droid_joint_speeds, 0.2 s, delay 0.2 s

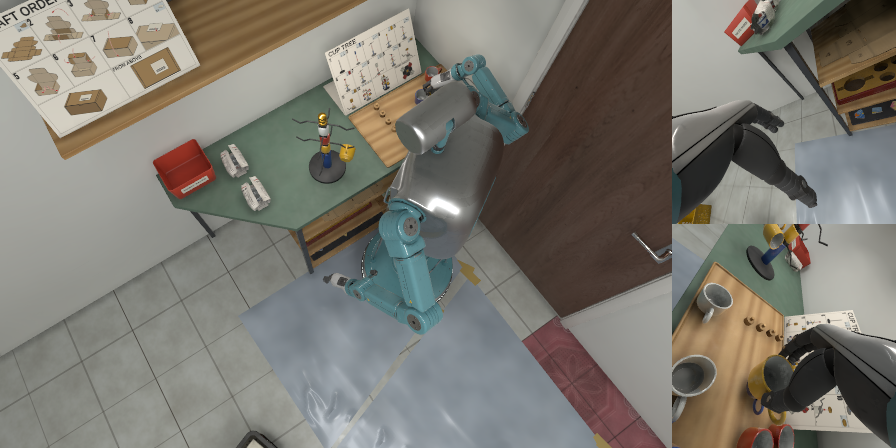R joints -42 20 62 122 78 -75 -67, 185 -507 946, 12 -21 -97, 86 51 0, 52, tips 15 12 124, 24 79 125, 6 78 125. L joints -46 33 1 108 6 -21 27, 189 360 734, 0 0 -100, -100 0 0, 96, tips 15 12 123, 21 -106 124, 4 -106 125. Torso joints 390. Base. Camera -52 740 2586, 19 -31 -93, -89 -46 -3

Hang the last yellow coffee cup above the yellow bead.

[0.00, 0.00, 0.00, 0.00, 0.00, 0.00, 0.00, 0.62, 0.000, 0.000, 0.000, 0.000, 0.000, 0.000, 0.000, 0.000, 0.000, 0.00, 0.00, 0.00, 0.00, 0.00, 0.00, 0.00, 0.00, 0.000, 0.000, 0.000, 0.000, 0.000, 0.000, 0.000, 0.000, 0.000, 0.000, 0.000, 0.000, 0.00]
